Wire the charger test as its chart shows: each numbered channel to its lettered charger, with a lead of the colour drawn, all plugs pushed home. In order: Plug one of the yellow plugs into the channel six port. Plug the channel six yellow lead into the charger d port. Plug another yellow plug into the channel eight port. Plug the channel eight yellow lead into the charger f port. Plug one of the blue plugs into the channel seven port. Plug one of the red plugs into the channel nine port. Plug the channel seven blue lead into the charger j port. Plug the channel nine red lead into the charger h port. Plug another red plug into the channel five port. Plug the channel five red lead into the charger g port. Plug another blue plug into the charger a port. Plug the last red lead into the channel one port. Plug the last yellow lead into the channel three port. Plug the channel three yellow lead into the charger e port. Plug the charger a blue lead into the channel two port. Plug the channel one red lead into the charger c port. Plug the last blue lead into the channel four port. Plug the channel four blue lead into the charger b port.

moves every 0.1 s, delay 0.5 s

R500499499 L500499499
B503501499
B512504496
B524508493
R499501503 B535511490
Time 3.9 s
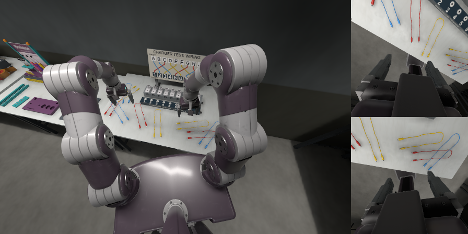C558 R518649350500600501599500515094e531539305 L420645368500600500599500516094e435552310

B544513487
B550515484
B554517483
B555517483
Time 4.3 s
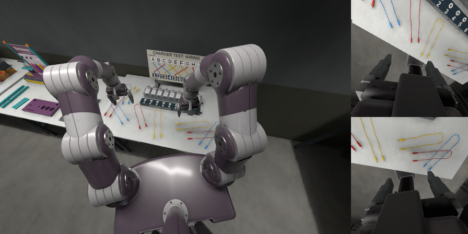C558 R517648351500600501599500515094e530540308 L419644369499600501599501516094e434552313

B553516484
B549515485
L502498497 B543513487
B534510490
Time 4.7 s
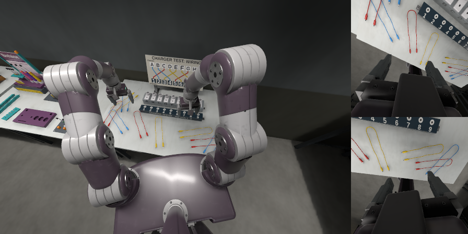C558 R518649350500600500599500515094e531540305 L420645368500600500599500516094e435552310

B523507493
B511504496
hold
hold
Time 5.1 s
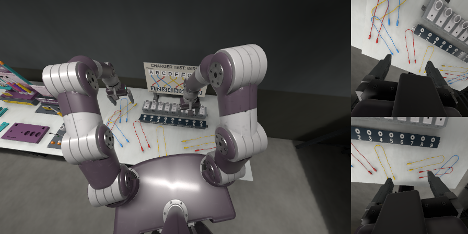C558 R518649349500600500599500515094e532539303 L420645367500600500599500516094e436551308

hold
hold
hold
hold
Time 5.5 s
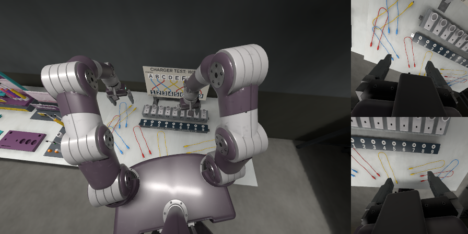C558 R518649349500600500599500515094e532539303 L420645367500600500599500516094e436551308

hold
hold
R489504502503490498460
R476510507506480496460
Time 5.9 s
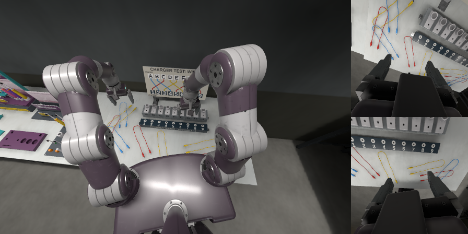C558 R518649350500600500599500515094e531540305 L420645368500600500599500516094e435552310

R467513510509473496460
R463513511511469496476
R463514510512467497500
R464514508513467498500
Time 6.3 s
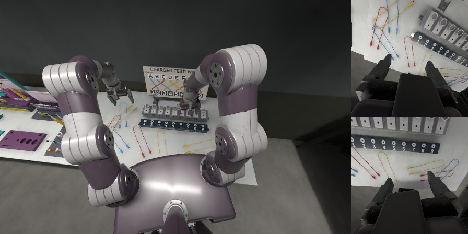C558 R516649351501600502598498521086e529540306 L420644368500600500599500516094e435552310

R464514505514467500500
R464515502513467503500
R464517497511468505500
R465519492509468506500
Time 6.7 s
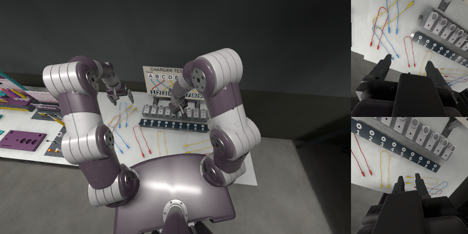C558 R501656355503598518579486560032e520544307 L420645368500600500599500516094e435552310

R467521486506467507500
R470522481504467508500
R473522478500468508500
R476522475497468507500
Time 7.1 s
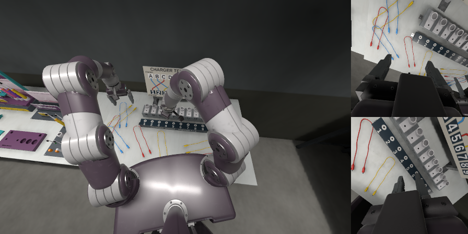C558 R485663357488593535542473587032e514552306 L420645368500600500599500516094e435552310

R479523473494468506500
R482522471493469504500
R486521468492470503500
R490520466491470502500
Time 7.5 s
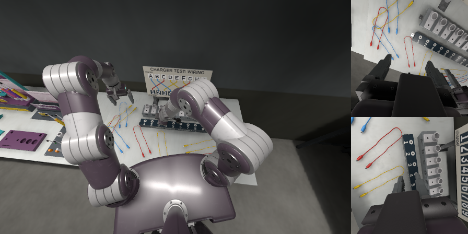C558 R470673350463589528499470595032e514563306 L420644368500600500599500516094e435552310

R494520466490470501500
R498519465490470500500
R503518464490470499500
R507516463490470499500
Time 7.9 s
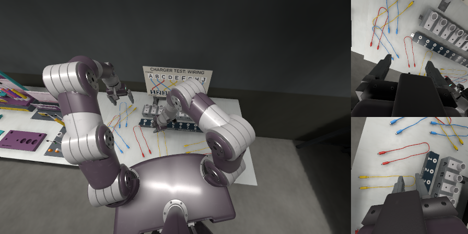C558 R462684337452588498456478587032e508570315 L420645368500600500599500516094e435552310

R511515462491471499500 L501499499
R515514462491471499500
R517513462490471499500
R518515462491471498500
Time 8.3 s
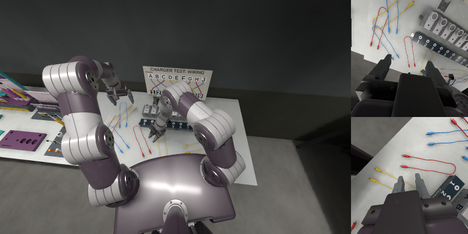C558 R460692322461585464421489561032e500580322 L420645368500600500599500516094e435552310

R519520463491471498500
R517523467491473498500
R512526479495482499500
R506525492498493500500
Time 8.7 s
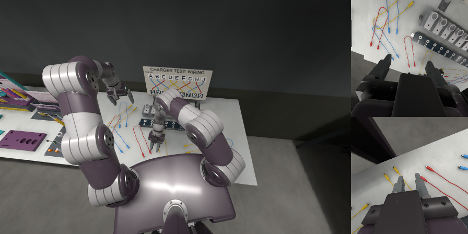C558 R466699306485578440402497521032e493590322 L420645368500600500599500516094e435552310

R503515498499498500500
R501505499
hold
hold
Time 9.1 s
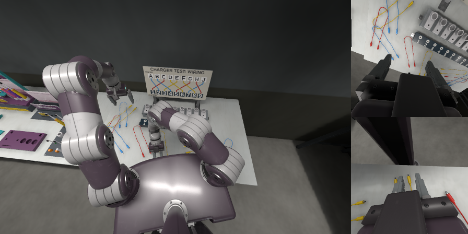C558 R473710292513571431402500482032e485604317 L420645368500600500599500516094e436552310

hold
R501499500
R502499500
R502498500
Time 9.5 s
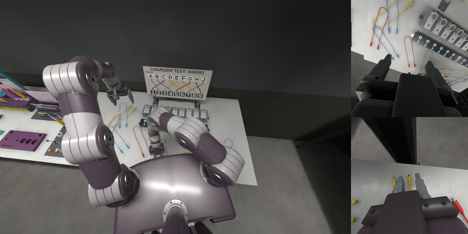C558 R473714292514570430402500480032e484609317 L420645368500600500599500516094e435552310

hold
hold
hold
R502507499
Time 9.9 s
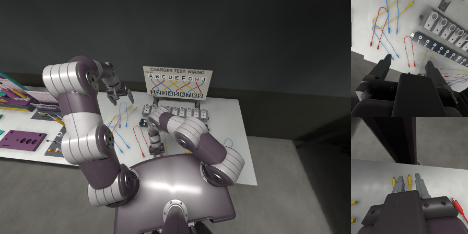C558 R473714292514570430402500481032e484609317 L420645368500600500599500516094e435552310

R504514500501500501500
R504517500
R502516500
R501511499
R501505499
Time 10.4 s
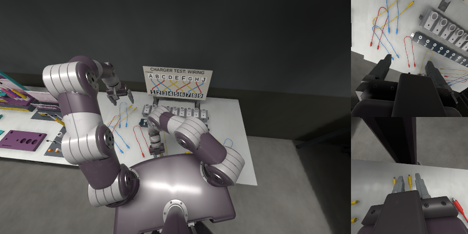C558 R473714292514570430402500481032e484610317 L420645368500600500599500516094e435552310

R501503499
R501502499
hold
hold
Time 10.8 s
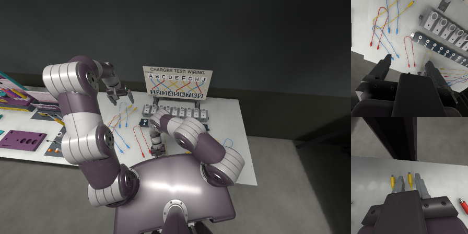C558 R474721292514571431402500481032e485616317 L420645368500600500599500516094e435552310

R501500500500501500468
hold
hold
hold
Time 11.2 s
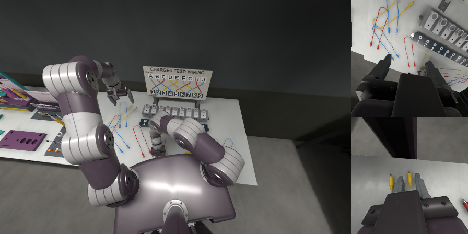C558 R474723292513571431402500481032e485617317 L420645368500600500599500516094e435552310

hold
hold
R502481501503500501500
R504464506506502502500e506455499 Le501501501
R510465521513507504500
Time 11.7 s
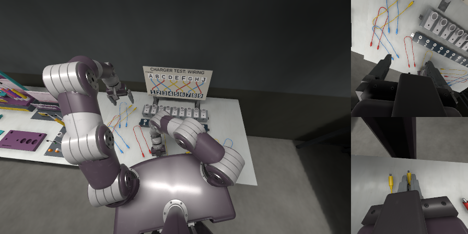C558 R474723292513571430402500482011e485617318 L420645368500600500599500516094e435552310

R517474536520511506500
R521483544525511506500
R521490545527510504500
R521493544528508503500
R521493544529506502500
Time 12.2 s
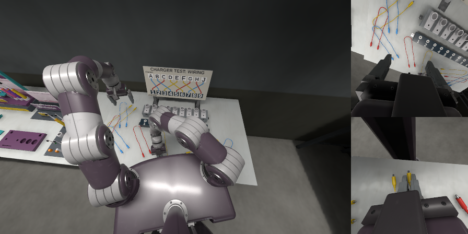C558 R475713295508576436401498485011e489601318 L420645368500600500599500516094e436552310

R521493543530505500500
R522492543530504498500
R523491543530503497500
R523490544530503497500
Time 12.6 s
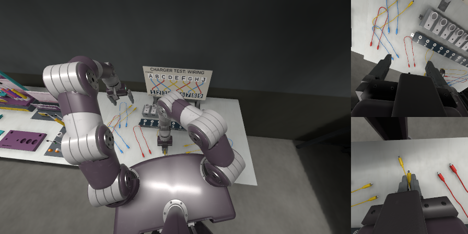C558 R483707314492594468400492500011e500584319 L420645368500600500599500516094e435552310

R524489546530503496500e511507489
R525489547530504494500e505511498 Le500500500
R527491550529506493500e503519505 Le499500501
R528495550527507493500
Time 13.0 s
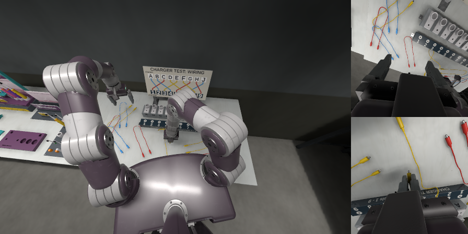C558 R492704334491599512400491503011e510580311 L420645368500600500599500516094e435552310

R520508535519505495500
R510518517510502497500
R504513506
R501503501502500500500
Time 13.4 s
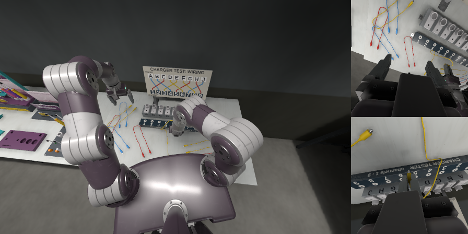C558 R503700355499585552400496505011e514585309 L420644368500600500599500516094e435552310

hold
hold
hold
hold
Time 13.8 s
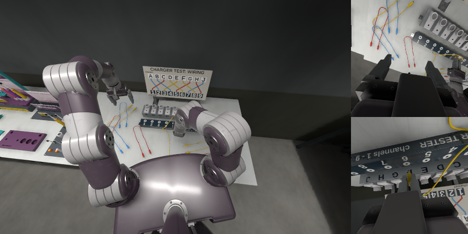C558 R510704368508571570401501511011e514597313 L420645368500600500599500516094e435552310

hold
hold
hold
hold
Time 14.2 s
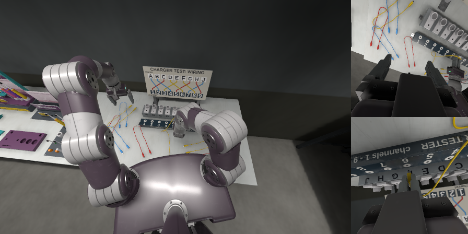C558 R510704368508570571401500511011e514597313 L420645368500600500599500516094e435552310

hold
hold
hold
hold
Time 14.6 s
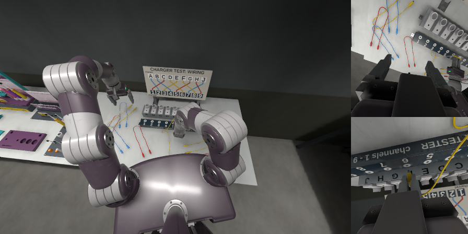C558 R510705368508570571401500511011e514597313 L420645368500600500599500516094e435552310

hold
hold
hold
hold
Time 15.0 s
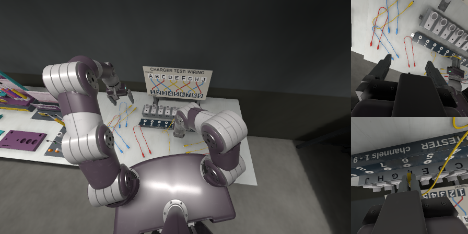C558 R510705368508570571401500511011e514597313 L420645368500600500599500516094e435552310

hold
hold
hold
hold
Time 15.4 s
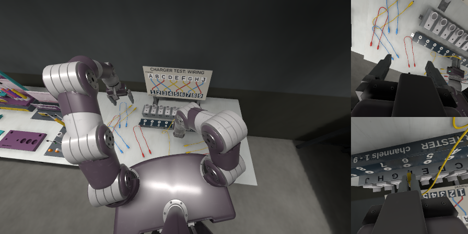C558 R510705368508570571401500511011e514597313 L420645368500600500599500516094e435552310

R502504499
R503509499
R502509499
R501506499
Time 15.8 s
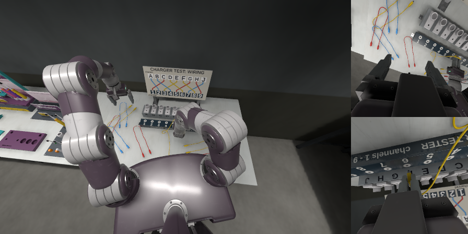C558 R510705368508570571401500511011e514597313 L420645368500600500599500516094e435552310

R501505499
R501507498
R501508498
R501509498
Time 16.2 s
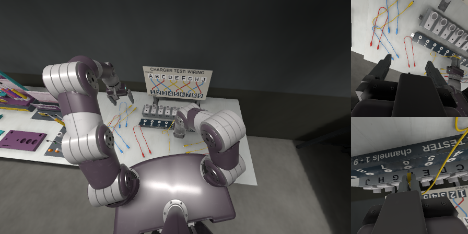C558 R511707368508570571401500511011e514600314 L420645368500600500599500516094e435552310

R502510497
R502509498
hold
hold
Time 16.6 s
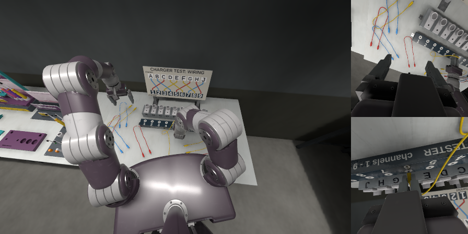C558 R511710369508569572401500511011e514603314 L420645368500600500599500516094e435552310

hold
R501503498
R500500498
R500500499
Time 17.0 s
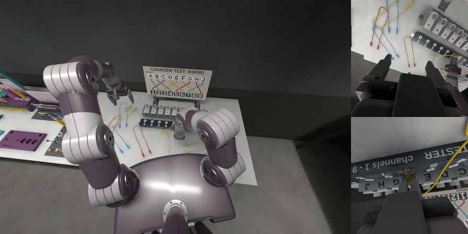C558 R511711369508568573401500511011e514604314 L420645368500600500599500516094e435552311

R500500499499500500517
hold
R500499499
hold
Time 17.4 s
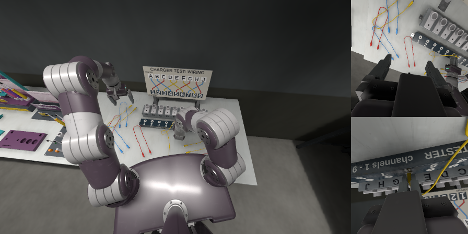C558 R511711368508569572401500511011e514603314 L420645368500600500599500516094e435552310

R501497497
R499486489498499500500e497483499 Le501501501
R497475478495499501500e495468495 Le500502501
R492478464487497501500
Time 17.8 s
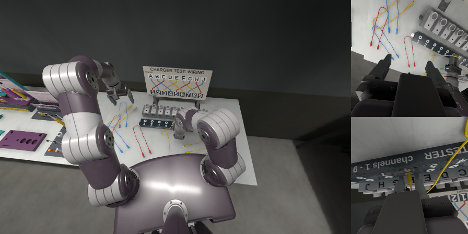C558 R511711368508570571401501511028e514603314 L420644368500600500599500516094e435552310

R487487455478496502504
R485496454474496502500
R486502456473497501500
R486504458472498501500
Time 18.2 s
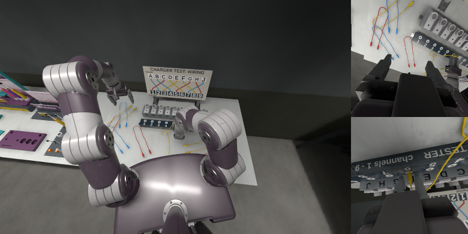C558 R510707365507572569401500510028e513595312 L420645368500600500599500516094e435552309

R486503458472499502500
R486502459472499502500
R486502459472499502500
R486503459472500501500
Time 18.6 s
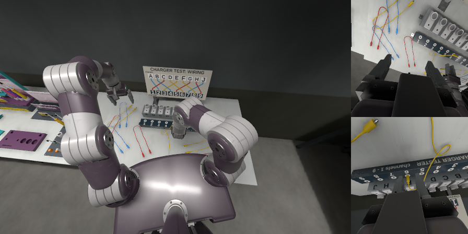C558 R504702346502590544400500505032e511582310 L420644368500600500599500516094e435552310

R486503458473500501500
R487503456473500501500
R487502454472499501500
R487506453472497501500
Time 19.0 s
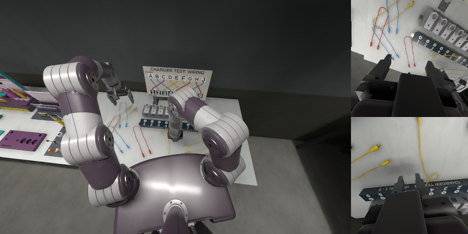C558 R498703329500600504400500503032e503577320 L420645368500600500599500516094e435552310

R487512456475496500500
R491520472484498500500
R497523489493500501500
R501515497
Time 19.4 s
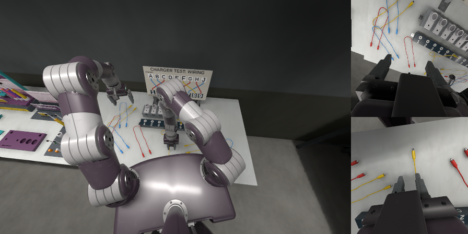C558 R491705310499593464400500502032e494583327 L420645368500600500599500516094e436552309

R502505499499500501500
hold
R500499499
hold
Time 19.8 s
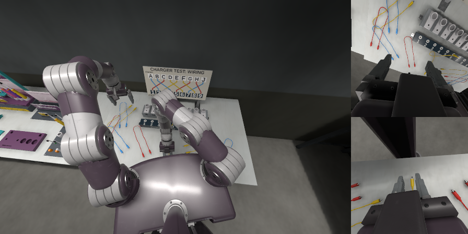C558 R487712296502579439400501498032e489599328 L420645368500600500599500516094e436552310

hold
hold
R500500499
hold
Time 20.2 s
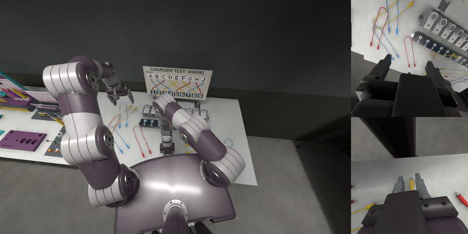C558 R486714295501578437400500498032e489600328 L420645368500600500599500516094e435552310

hold
hold
R502502503501503500500
R502506508502506500500
R501510510502507500500
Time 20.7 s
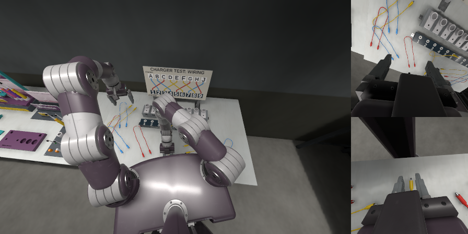C558 R486714295501578437400500498032e489601328 L420645368500600500599500516094e435552310

R501513509502506500500
R501513506
R501511502501501500500
R501507500
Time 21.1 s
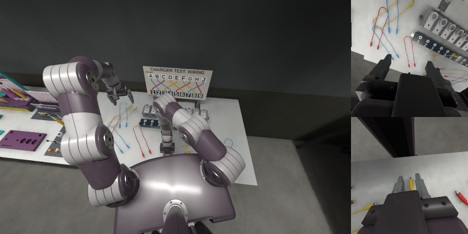C558 R486716297499579438400500502032e491601329 L420645368500600500599500516094e435552310

R501504499
R501503499
R501502499
hold
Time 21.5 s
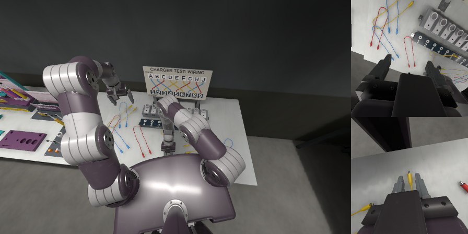C558 R486721300495580440400500508032e492607331 L420645368500600500599500516094e435552309

R500500500500500500468
hold
R501500499
hold
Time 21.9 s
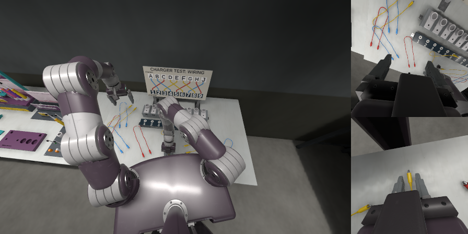C558 R487723300495580440400500508032e492608331 L420645368500600500599500516094e435552310

hold
hold
R501482501502499500500
R501464507506498501500
